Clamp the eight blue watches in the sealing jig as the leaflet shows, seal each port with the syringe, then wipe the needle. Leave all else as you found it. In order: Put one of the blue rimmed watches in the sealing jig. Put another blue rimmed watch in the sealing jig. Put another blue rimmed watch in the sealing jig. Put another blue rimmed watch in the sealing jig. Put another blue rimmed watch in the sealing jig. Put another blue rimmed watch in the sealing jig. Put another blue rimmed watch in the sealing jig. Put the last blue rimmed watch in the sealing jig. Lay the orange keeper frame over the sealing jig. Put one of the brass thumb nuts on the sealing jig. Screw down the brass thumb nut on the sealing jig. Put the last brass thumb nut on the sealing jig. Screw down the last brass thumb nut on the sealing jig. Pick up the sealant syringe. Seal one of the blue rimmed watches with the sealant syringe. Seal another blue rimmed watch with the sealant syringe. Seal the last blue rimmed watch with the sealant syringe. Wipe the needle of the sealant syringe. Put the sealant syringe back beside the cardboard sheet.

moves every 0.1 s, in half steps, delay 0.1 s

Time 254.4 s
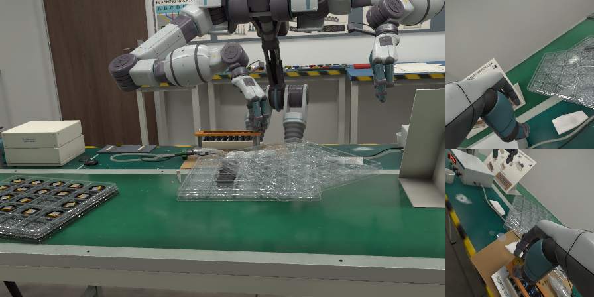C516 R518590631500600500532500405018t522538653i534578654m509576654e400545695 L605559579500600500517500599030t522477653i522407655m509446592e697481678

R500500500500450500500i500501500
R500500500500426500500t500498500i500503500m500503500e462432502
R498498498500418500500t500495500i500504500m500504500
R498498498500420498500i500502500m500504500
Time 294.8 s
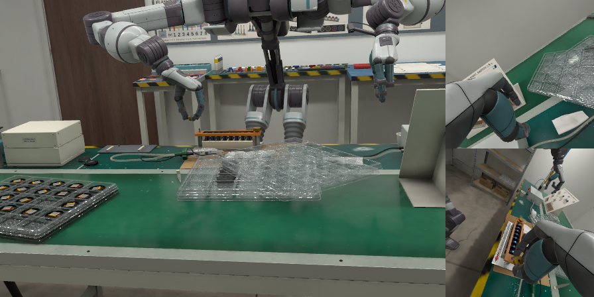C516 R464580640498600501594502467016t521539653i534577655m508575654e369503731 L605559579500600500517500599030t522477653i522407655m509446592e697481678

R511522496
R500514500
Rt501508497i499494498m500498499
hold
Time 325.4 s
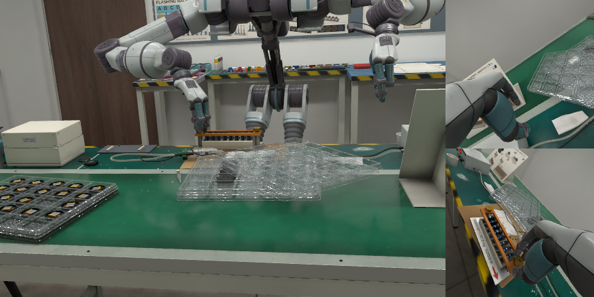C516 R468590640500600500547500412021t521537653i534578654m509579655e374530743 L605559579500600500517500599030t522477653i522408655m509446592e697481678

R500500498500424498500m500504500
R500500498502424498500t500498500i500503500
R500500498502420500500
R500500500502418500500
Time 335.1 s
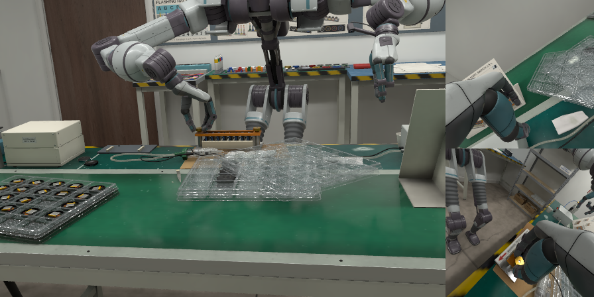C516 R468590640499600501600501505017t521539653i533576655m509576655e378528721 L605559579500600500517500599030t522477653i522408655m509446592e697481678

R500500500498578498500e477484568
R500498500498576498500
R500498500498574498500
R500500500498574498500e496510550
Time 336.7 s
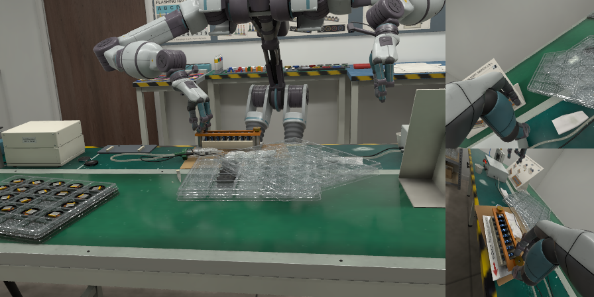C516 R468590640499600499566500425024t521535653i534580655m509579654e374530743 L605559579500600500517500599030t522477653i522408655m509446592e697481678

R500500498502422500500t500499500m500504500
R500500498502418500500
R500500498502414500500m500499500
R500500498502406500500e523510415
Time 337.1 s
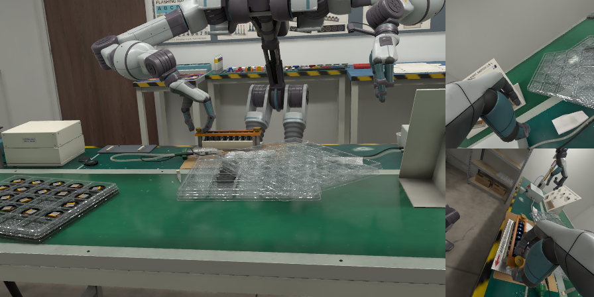C516 R468590640500600499596500472031t521532653i534584655m509585654e374528735 L605559579500600500517500599030t522477653i522407655m509446592e697481678

R502500498502398500500t500501500i500498500
R502500498502400502500t500505500i500495500m500497500
R502500500502408502500i500494500m500496500e539506404
R502500500502434502500t500504500i500494500m500496500
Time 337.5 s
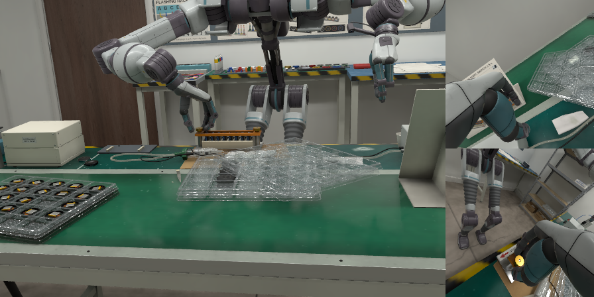C516 R468590639501600499592500539026t522535653i534581655m509583654e380530718 L605559579500600500517500599030t522477653i522408655m509446592e697481678

R502498500502466502500t500504500i500495500m500496500
Ri499499499m500496500
Rt500499500m500496500
Rt500502499i499497499m501500500
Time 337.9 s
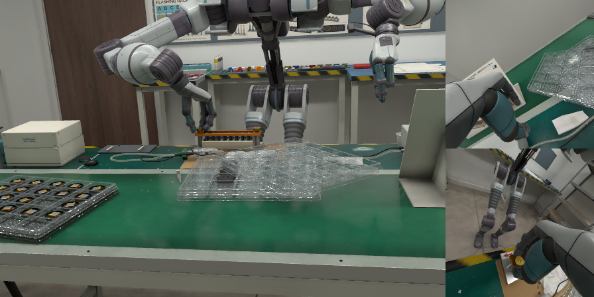C516 R468590640501600500581500559019t521538653i534577655m509578654e384531709 L605559579500600500517500599030t522477653i522408655m509446592e697481678

Rt500503499i500495500
Ri500496500m500501499
R500500500500520500500m500500499
R500500500500546500500
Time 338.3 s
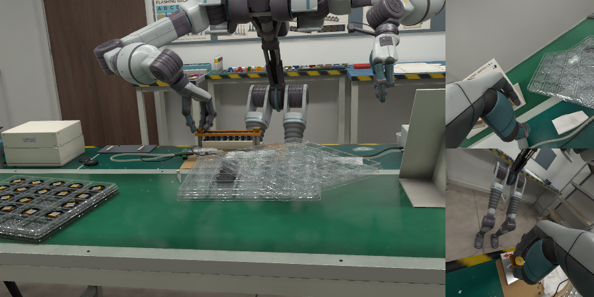C516 R468590639500600500581500558019t521538653i534576655m509579654e384530709 L605560579500600500517500599030t522477653i522408655m509446592e697481678

R498500500500566500500
R498500500500574500500e470490572
R500500500500576498500
R502500500498578498500m500498500
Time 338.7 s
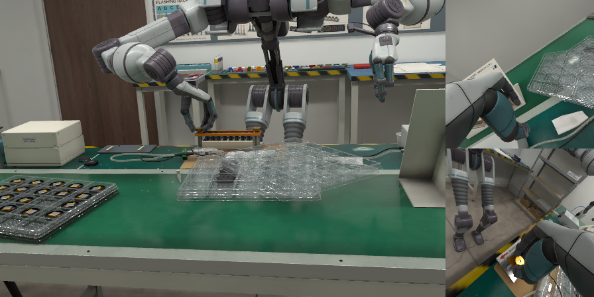C516 R468590640499600501599501515018t521539653i534576655m509579654e379530719 L605559579500600499517501599030t522477653i522408655m509446592e697481678

R502500500498578498500t501503499
R500500500498576498500t501504499i499497499e479484566
R500500500498576498500t501505499m500498500
R500500500498576498500
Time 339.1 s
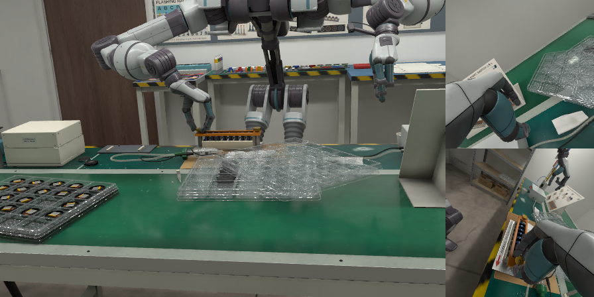C516 R468590640499600501592501460017t522539653i534576655m509578654e375527733 L605559579500600500517500599030t522477653i522408655m509446592e697481678

R500500500498576498500
R500500500498574498500
R500500500498572500500
R500500498498568500500t500504499
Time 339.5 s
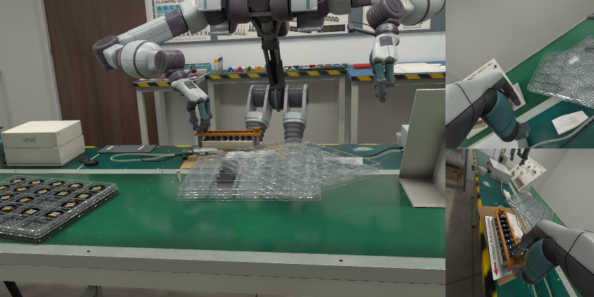C516 R468590640500600501558501419016t522539653i534576655m509577654e373528742 L605559579500600500517500599030t522477653i522408655m509446592e697481678

R500498498498552500500t500502500i500498500m500499500
R500498498498530500500t500499500i500501500m500501500
R500500498498506500500
R500502498500484502500i500501500e493484497
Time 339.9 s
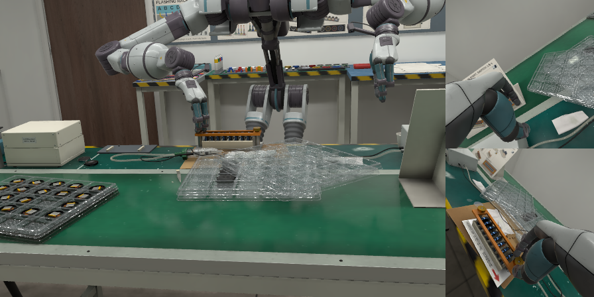C516 R469590640501600500530500405019t521537653i534576655m509578654e375534744 L605559579500600500517500599030t522477653i522408655m509446592e697481678

R500502500500460502500t500500499i500501500m500502500
R500500498500440500500t500498500i500502500m500503500
R498500500500428500500t500495500i500506500m500505500
R498498498500424498500t500494500i500507500
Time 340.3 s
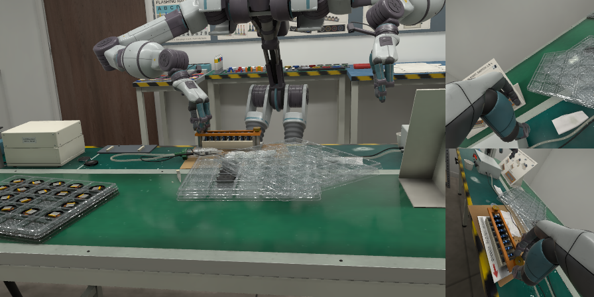C516 R468590640499600500558500419022t522536653i534578655m509580654e374529743 L605559579500600500517500599030t522477653i522408655m509446592e697481678

R500500498502424498500t500496500i500505500
R502500498502422498500t500499500
R502500500502418500500
R502500498502416500500
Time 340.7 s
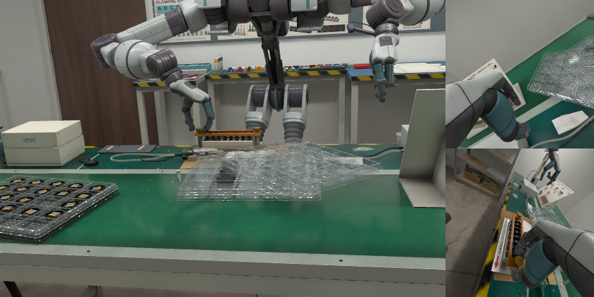C516 R468590640500600499592500461031t522532653i534584655m509583654e373526736 L605559579500600500517500599030t522477653i522408655m509446592e697481678

R502500498502408500500e525512415
R502500498502400500500t500501500i500497499m500499500
R502498498502400500500t500504500i500494499m500495500
R502498500502410502500i500495500e538504406
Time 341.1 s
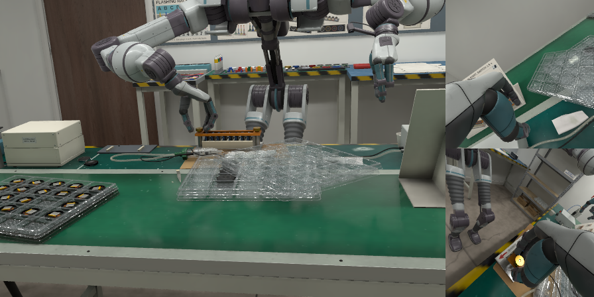C516 R468590640501600499596500527030t522532653i534582654m509583654e378528721 L605559579500600500517500599030t522477653i522408655m509446592e697481678

R502498500502440502500t500504500i500496500m500495500
R502498500502472502500t500503500i500496500m499500500
Rt500503500i499500500m500501500
R500500500502498502500t499503500i500501500m500501500
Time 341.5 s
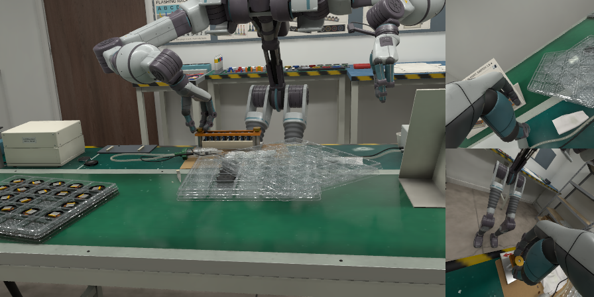C516 R468590639501600500581500559021t522537653i534577654m509579654e383529709 L606560579500600500517500599030t522477653i522408655m509446592e697481678

Rt499503500
Rt500501500i500498500m500498500
Rt500503499i499496499m500497499
Rt500501499i499497499m500498499
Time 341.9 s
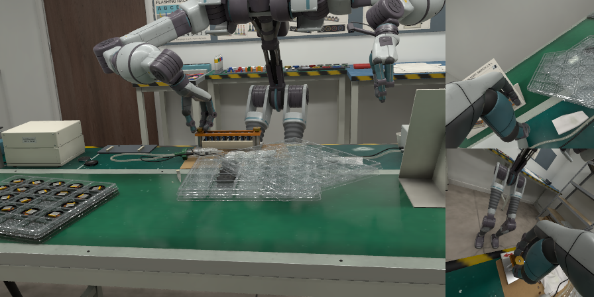C516 R468590639500600500581500559019t522539653i534578655m509579655e384529708 L605560579500600500517500599030t522477653i522407655m509446592e697481678

R500500500500514500500t500502499m500498499
R500500500500540500500i500498500
R498500502500560500500t500503500
R498500502500572498500e470490572
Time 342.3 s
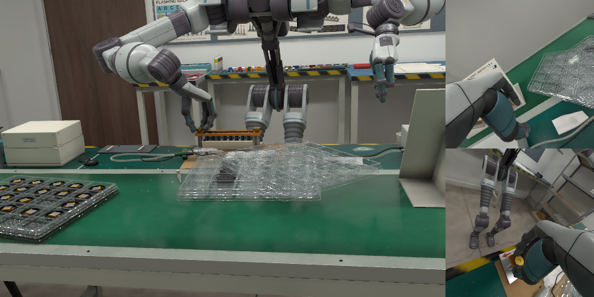C516 R468590639500600501590500544018t521539652i534577654m509578654e382529711 L605560579500600500517500599030t522477653i522408655m509446592e697481678

R500498502498576498500t500504500
R500500502498578498500t501504499i500498500m500498500
R500500502498578498500t501505499i499497499m500497500
R500500502498576498500i499497499
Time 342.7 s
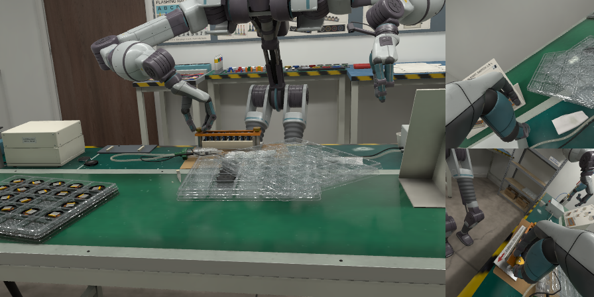C516 R468590640499600501600501491017t521540653i534576655m509578654e376527725 L605559579500600500517500599030t522477653i522408655m509446592e697481678

R500500502498576498500i499496499e482484561
R502500502498578498500
R502500502498576498500e497520554
R500500502498574498500
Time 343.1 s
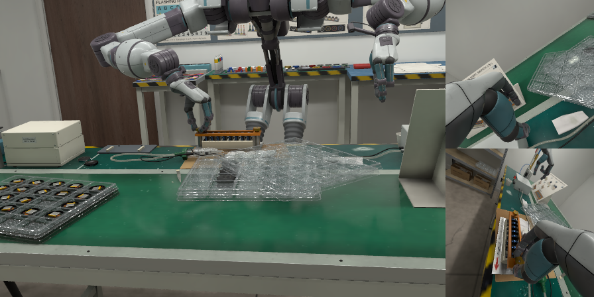C516 R468590640500600501580501440016t521539653i534576655m509577654e373525737 L605559579500600500517500599030t522477653i522408655m509446592e697481678

R500500500498574498500
R502500500498570500500
R502500500498558500500t501503499i500498499m500499499
R502498498498538500500t500501500i500499500m500500499
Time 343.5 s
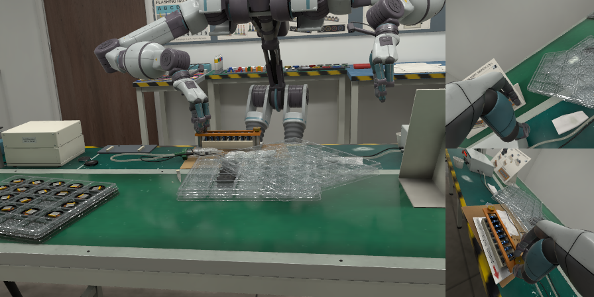C516 R469590640501600501541500409016t521539653i534576655m509577655e374532744 L605559579500600500517500599030t522477653i522408655m509446592e697481678

R500500498498514502500t500499500i500501500m500501500
R500500498498492502500
R500500500500468502500i500502500m500502501
R500500500500444500500t500499500i500502500m500502500
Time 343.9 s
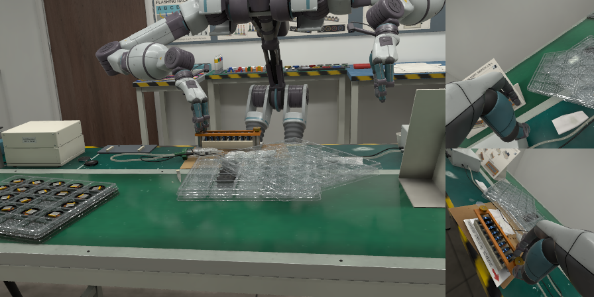C516 R469590640500600500536500407019t521537653i534576655m509578654e376535744 L605559579500600500517500599030t522477653i522408655m509446592e697481678

R498500498500428500500t500496500i500505500m500505500
R498500498500424500500t500494500i500506500m500505500
R500500498502424498500
R502500498502422498500t501498500
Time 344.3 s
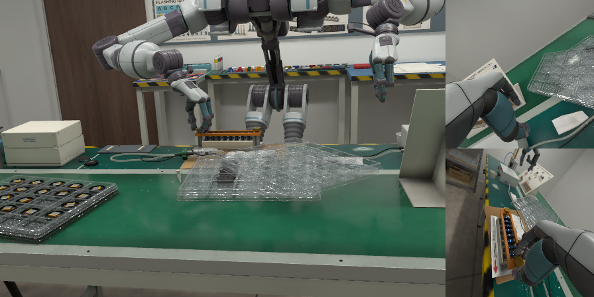C516 R468590640499600499576500435029t521533653i534582655m509583655e373528741 L605559579500600500517500599030t522477653i522408655m509446592e697481678

R500500498502418500500
R500500498502412500500
R500500498502406500500
R502500500502400500500t500503500i500498500m500498500e533510403
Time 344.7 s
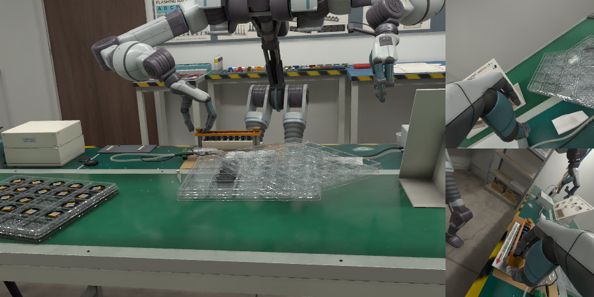C516 R468590640500600499599500490031t521532653i534583655m509584655e375528731 L605559579500600500517500599030t522477653i522408655m509446592e697481678

R502500500502400502500t500506500i500495500m500494500
R502500498502408502500t500506500i500495500
R502500500502438502500t500505500i500494500m500494500
R502498500503470504500t500501500i500499500m500499500
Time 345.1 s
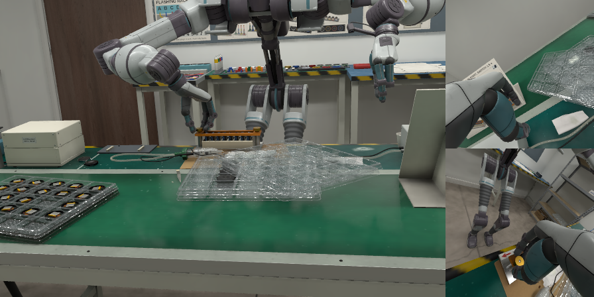C516 R469590639501600499585499553021t522537653i534579655m509578655e382531713 L605560579500600500517500599030t522477653i522408655m509446592e697481678

R500500502503490504500t500503499i499498499m500498499
Rt500506498i499498499m500498498
hold
Ri500498500m500497499
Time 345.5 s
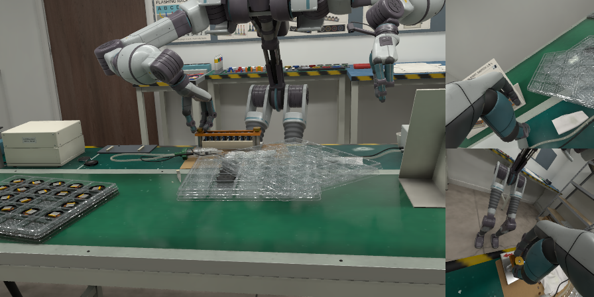C516 R468590639500600500581500559018t522539653i533577654m509577654e384531708 L605559579500600500517500599030t522477653i522408655m509446592e697481678

R500500500500502500500t500503500m500498500
R500500500500524500500e488494521
R500500502500550500500
R500500502500566498500t500504499
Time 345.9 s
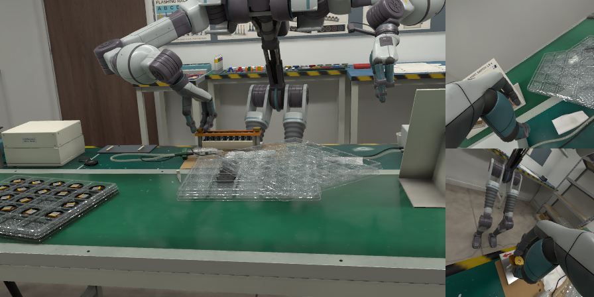C516 R468590639499600501587500550018t521538653i534576655m509577655e384531710 L605560579500600500517500599030t522477653i522408655m509446592e697481678

R500500502500574498500t501506498i500497499m499496499
R500500500500576498500t502507498e469488576
R500500502498578498500
R500498502498578498500
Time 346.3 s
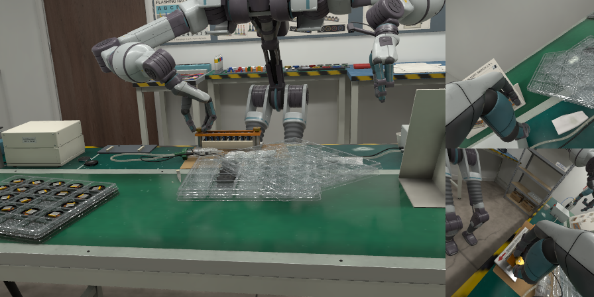C516 R468590639499600501600501500016t521539653i534576654m509575654e378529723 L605559579500600500517500599030t522477653i522408655m509446592e697481678

R500498502498578498500
R502498500498576498500
R502498500498576498500
R502498502498576498500
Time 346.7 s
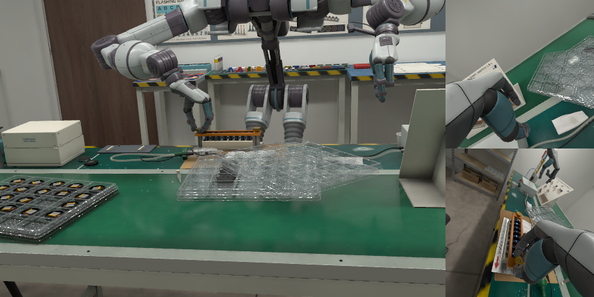C516 R468590640499600501585501447016t521539653i534576654m508575654e374527736 L605559579500600500517500599030t522477653i522408655m509446592e697481678

R502500502498576498500
R502498500498572500500e504520520
R502498500496566501500t502505499m500499499
R502498498496550501500t501502500i500499500m500499500
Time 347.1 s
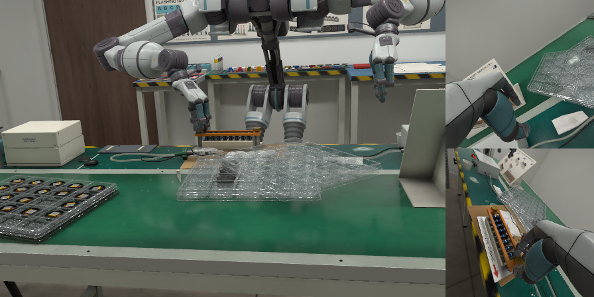C516 R468590640500600501542501409016t521539653i534576654m508575654e374531743 L605559579500600500517500599030t522477653i522408655m509446592e697481678

R502498500498530500500t500500499i500501500m500501500
R502498500498504500500t500500499
R500500500498482500500t500499500i500501500m500501500
R500500498500458502500i500502500m500501500
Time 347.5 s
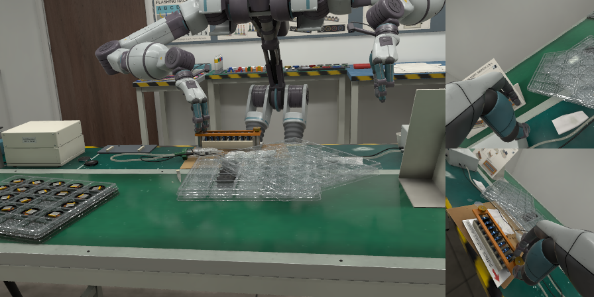C516 R469590640501600500533499406018t521537653i534577654m508576654e375534744 L605559579500600500517500599030t522477653i522408655m509446592e697481678

R500500498500440502500t500498500i500503500m500503500
R500500498500428500500t500495500i500506500m500508500
R500500498500424498500t500495500
R500500500502424498500
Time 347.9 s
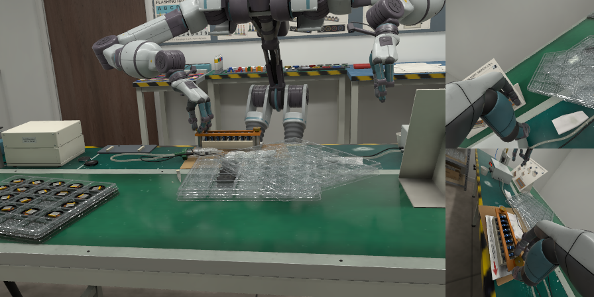C516 R468590640499600499570500428027t521534653i534581654m508581654e373528742 L605559579500600500517500599030t522477653i522408655m509446592e697481678

R500500500502422500500t501499500
R500500498502420500500i499501500m501500500
R500500498502414500500e518506427
R500500498502406500500
